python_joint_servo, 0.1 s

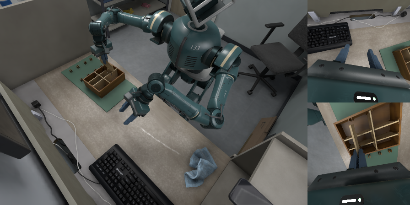R joints 70 77 -55 116 -87 105 -47, 373 -360 142, 0 1 -100, 100 -7 0, 3. L joints 76 19 -53 94 -127 90 32, 579 28 219, 56 -29 -77, -46 -89 0, 55. Torso joints 261. Base. Camera 767 301 812, -46 -32 -83, -65 76 6
right.servo_j([1.229, 1.340, -0.968, 2.030, -1.510, 1.840, -0.828])
right.gripper.move(0.003)
left.servo_j([1.319, 0.338, -0.927, 1.645, -2.216, 1.564, 0.567])
left.gripper.move(0.055)
torso.move(0.261)
base.move(0.000, 0.000, 0.000)

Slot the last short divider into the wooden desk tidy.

right.servo_j([1.212, 1.306, -0.978, 2.053, -1.530, 1.825, -0.869])
right.gripper.move(0.000)
